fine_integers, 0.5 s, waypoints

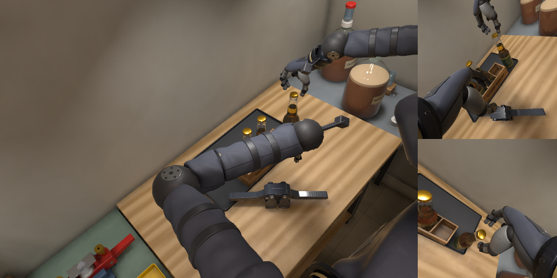R 646 -287 268, 0 0 -100, 97 23 1, 49, tips 15 15 124, 23 78 125, 6 78 125, -10 40 66, -21 39 60. L 462 -123 238, -1 -9 -100, -97 24 -2, 49, tips 15 -15 125, 24 -79 126, 6 -79 125, -10 -40 66, -21 -39 60. Camera 50 289 944, 63 -25 -74, -49 -86 -13
64646,-28688,26757,19462,24631,74,4857,1506,1475,12414,2327,7828,12550,610,7837,12532,-971,4040,6624,-2125,3933,5970,46158,-12334,23833,18956,-24252,1041,4899,1473,-1494,12460,2401,-7906,12583,643,-7880,12544,-1010,-4030,6589,-2104,-3882,5972

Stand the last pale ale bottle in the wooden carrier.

64715,-28769,26705,19458,24623,91,4880,1519,1455,12414,2321,7807,12561,611,7808,12555,-974,4047,6635,-2061,3932,5927,45239,-12376,23312,18947,-24195,1005,4890,1478,-1455,12455,2407,-7922,12585,640,-7884,12540,-1017,-4018,6584,-2064,-3890,5981
